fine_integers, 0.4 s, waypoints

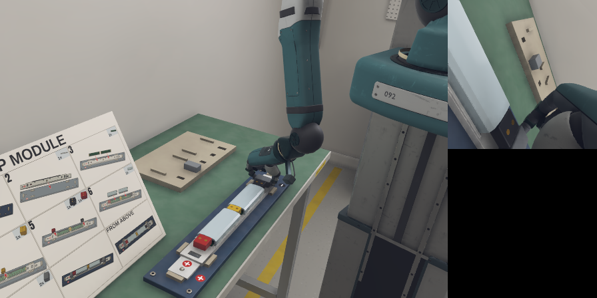R -69 -370 40, -44 -12 -89, 22 -97 2, 23, tips 14 21 124, 14 73 125, 6 45 63. Base. Camera 798 180 606, -70 -57 -43, -66 75 9
-6940,-37012,3987,29670,3296,-7182,2280,1388,2118,12392,1400,7310,12479,640,4486,6320,0,0,0

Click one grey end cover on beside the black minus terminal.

-6951,-37038,4423,29711,3326,-7166,801,1827,5660,11204,2028,3813,11210,638,4488,6310,-19,0,-4
